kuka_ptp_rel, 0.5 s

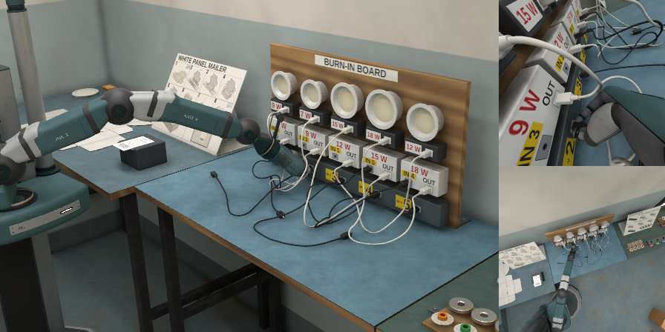R joints -55 62 52 19 99, 512 708 49, -12 87 -48, 85 -15 -50, 2, tips 10 34 124, 16 58 127, 7 45 62. Torso joints 473. Base. Camera 1688 -685 802, -66 65 -38, 71 70 -5

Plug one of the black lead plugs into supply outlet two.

PTP_REL {A1 0.88, A2 -3.29, A3 5.19, A4 -1.85, A5 -0.28}
GRIP(13.5)
SET_thumb({thumb_x -2.9, thumb_y -38.9, thumb_z 13.7})
SET_index({index_x -7.8, index_y 44.3, index_z 15.9})
SET_middle({middle_x 0.0, middle_y -2.0, middle_z 11.2})
SET_base({forward -0.1, left 0.0, turn_left 0.11})
